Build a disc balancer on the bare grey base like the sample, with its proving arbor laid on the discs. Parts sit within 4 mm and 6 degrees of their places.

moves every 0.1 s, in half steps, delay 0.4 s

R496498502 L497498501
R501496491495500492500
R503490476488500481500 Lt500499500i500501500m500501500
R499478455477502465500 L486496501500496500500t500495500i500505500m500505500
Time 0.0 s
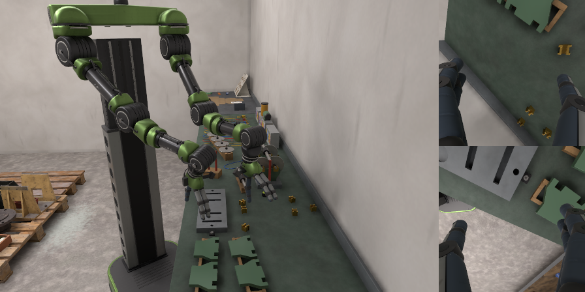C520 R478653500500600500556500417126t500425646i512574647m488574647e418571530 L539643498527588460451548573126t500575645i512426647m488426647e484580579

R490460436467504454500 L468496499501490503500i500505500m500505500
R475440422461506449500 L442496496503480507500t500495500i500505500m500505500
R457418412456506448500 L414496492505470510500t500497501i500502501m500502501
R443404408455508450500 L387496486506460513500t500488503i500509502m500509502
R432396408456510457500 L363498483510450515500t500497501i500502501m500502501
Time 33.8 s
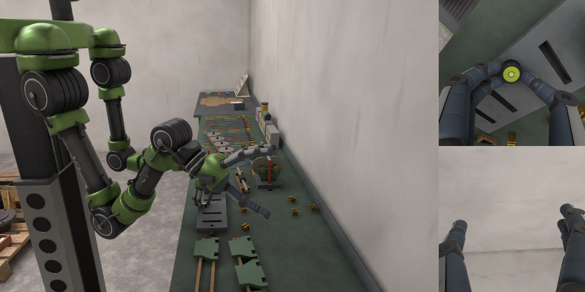C520 R528572391592502460502400499126t500425646i512574647m488574647e427619435 L484674541498600498570502572022t500520645i512479646m488483646e391625559

Li500510497m500505498
hold
L499498502
hold
hold
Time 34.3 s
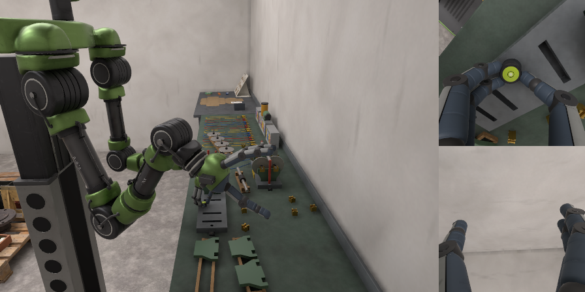C520 R528572391592502460502400499126t500425646i512574647m488574647e427619435 L483673541498600498570503572021t500519645i512478647m488484646e391625559

L497500501504500500500
L497500501509500501500
L498500499513500501500
L500500500515500502500
L501500498515498502500
L500500500516498500500
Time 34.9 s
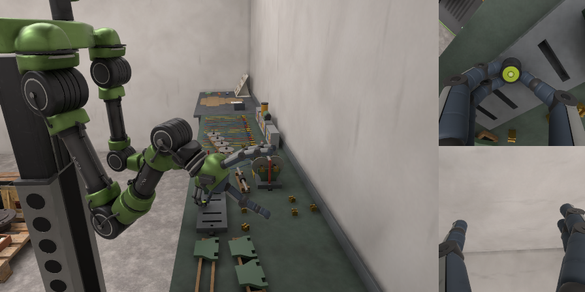C520 R528572391592502460502400499126t500425646i512574647m488574647e427619435 L484672541498600499570502572021t500519645i512478647m488484646e392625559

L498502499515500502500
L497502501513500501500
L497504501
L498506499
L498508499
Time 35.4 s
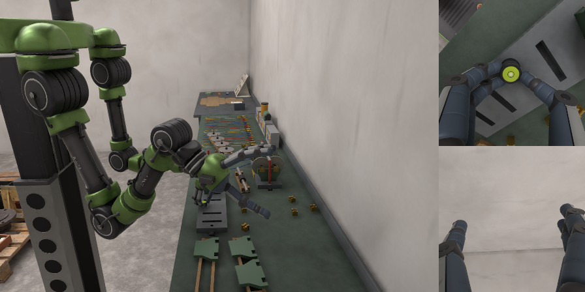C520 R528572391592502460502400499126t500425646i512574647m488574647e427619435 L484672541497600509569495572021t500519645i512478647m488484646e395625558

L499508502
hold
Li500511496m500505498
Lt500490496i500512496m500507498
Lt500488496i500513496
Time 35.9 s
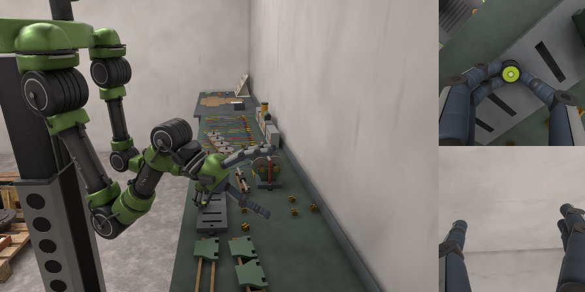C520 R528572391592502460502400499126t500425646i512574647m488574647e427619435 L484674541497599515569491572021t500519645i512478647m488484646e396625557

Li500513496m500508498
hold
hold
L496502502
L496504502
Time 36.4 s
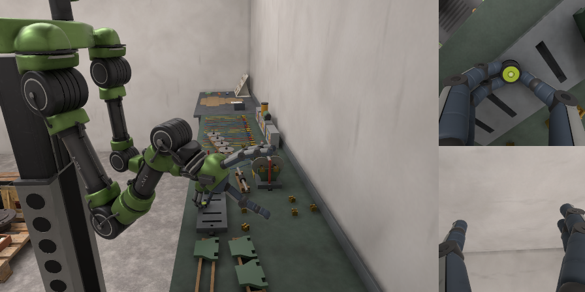C520 R528572391592502460502400499126t500425646i512574647m488574647e427619435 L484674541497599515569492572020t500519645i512479646m488484645e396625557

L496506502t500491497i500510497m500506498
Lt500497499i500504499m500502500
Lt500501500i500499500m500499500
L498506503t500502500i500498500m500497501
Lt500503500i500496500m500495501
Lt500504500i500495500m500494501
Lm500494501
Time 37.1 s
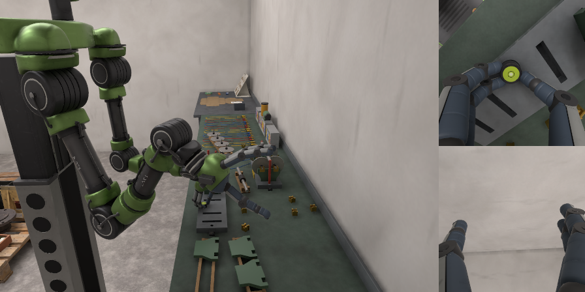C520 R528572391592502460502400499126t500425646i512574647m488574647e427619435 L484674541497599515569492572020t500519645i512479646m488485645e396625557

Lt500502500i500495501m500493502
Li500495501m500493502
Li500495501m500492502
Li500495501m500491503
Li500495501
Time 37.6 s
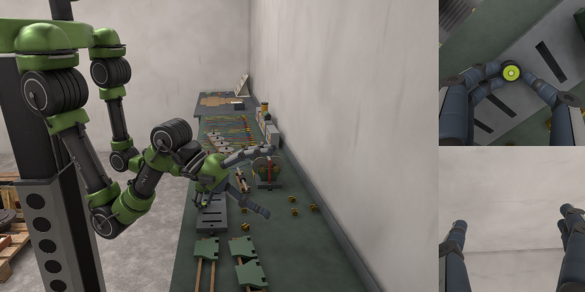C520 R528572391592502460502400499126t500425646i512574647m488574647e427619435 L484674541497599515569492572028t500524645i512476646m488483644e396625557

Li500495501m500491503
hold
R498500503503500499500t500504500i500496500m500496500 L495502501m500490503
R496512514513502498500t500505500i500495500m500495500 L495486501m500490503
R494530529525506497500 L495466501i500497501m500490503
R491554553544510496500t500501500i500500499m500500499 L497436501i500502500
R489574573561516495500t500509503i500494502m500494502 L499410502t500501500i500504500m500500499
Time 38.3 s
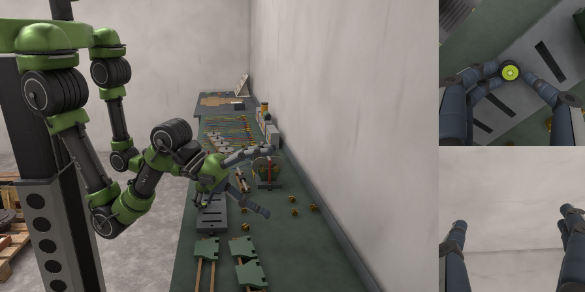C520 R528572391592502460502400499126t500426646i512573647m488573647e427619435 L484674541497599515569491572031t500525645i512472646m488481644e396625557

R488592591576520497500t500502500i500498500m500498500 L503394511494492494500m500503499
R487604599586524500500t500509502i500493502m500493502 L507388527487482487500t500502500
R487610604591528508500t500516502i500487502m500487502 L520388556470462475500
R486612606591530515500t500497499i500502499m500502499 L530392583457446463500
R488612605592534522500 L537396602446432454500
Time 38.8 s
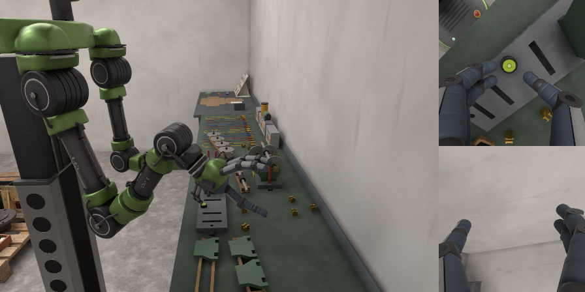C520 R527584402588513455497406467114t500434647i512566648m488566648e421622440 L484661541497599514569491572035t500525645i512473647m488473646e397625557

R488612605590536528500t500489497i500508498m500508498 L537398609442428449500
R489612603588540536500 L540398608440426448500
R488612602585542544500 L538398607440426448500
R490610599582546554500 L539398605440426448500
R491608597580548562500 L541400604442426449500
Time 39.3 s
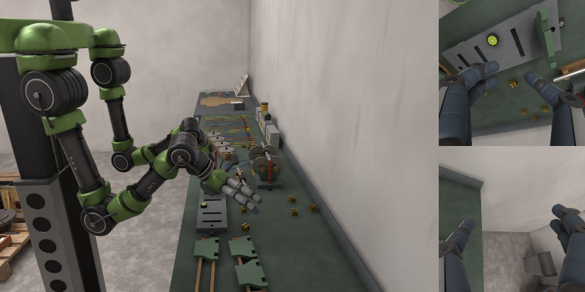C520 R525608424574552457490445417115t500433646i512566647m488566647e415623445 L491638557523596487535504593035t500527645i512474647m488475646e397625558

R493606594574550568500 L542400602442426449500
R494600587568550573500 L540402601442426449500
R496590577556546573500 L540400601440426448500
R496576565547540570500 L541400599440426448500
R496558549533532557500 L542400597440426448500
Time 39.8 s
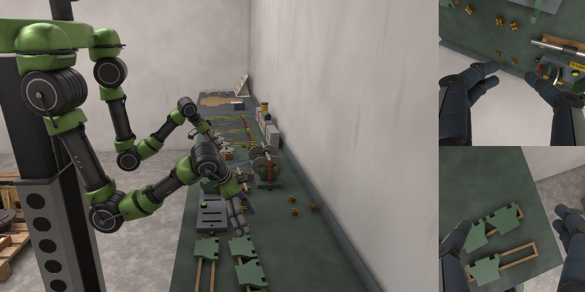C520 R523631443539589479472490405117t500432646i512567647m488567647e420622446 L500618576563573473495538592035t500527645i512474647m488475646e400625560

R496540535524522542500 L542400597440426448500
R496522519513512524500 L544400598440426448500
L543402596440426448500
L541408587445432451500
L535418577451438457500
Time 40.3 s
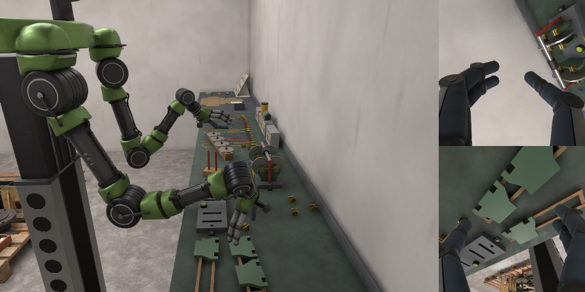C520 R522649459489599510445502417117t500432646i512567647m488567647e434618445 L511597598594534493476579557035t500527645i512474647m488475646e406624565

R498498499 L530434560462452466500
L521450543472464474500
L511470525483480485500
L503486511492490493500
hold
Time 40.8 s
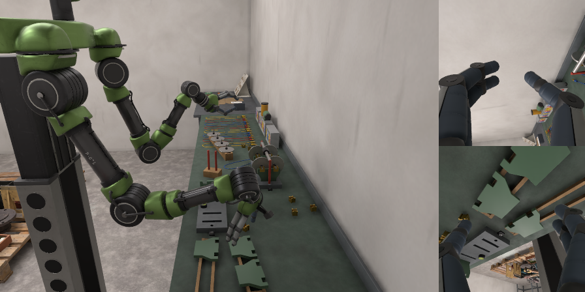C520 R521650461482597515442502419117t500432646i512567647m488567647e437616445 L520577618594506533490599510035t500527645i512474647m488475646e418621571

hold
hold
hold
hold
R499500497 L498498496
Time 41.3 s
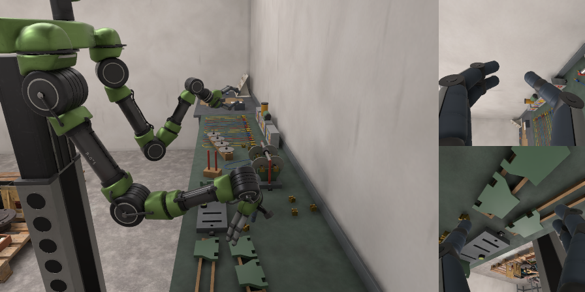C520 R521650461483597515442502419117t500432646i512567647m488567647e437616445 L523572623590502545498600499035t500527645i512474647m488475646e423619573

R499500495
hold
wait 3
B499498503
B497490512
B494477526
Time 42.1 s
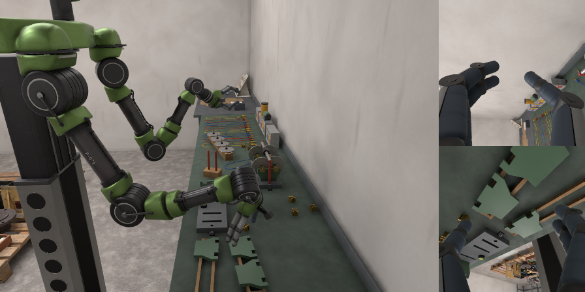C520 R522651460483597515442502419117t500432646i512567647m488567647e437616445 L523572622590502544498600499035t500527645i512474647m488475646e423619573

B492464541
B490453554
B488444565
B486437572
R500500500 B486434576
B487434576
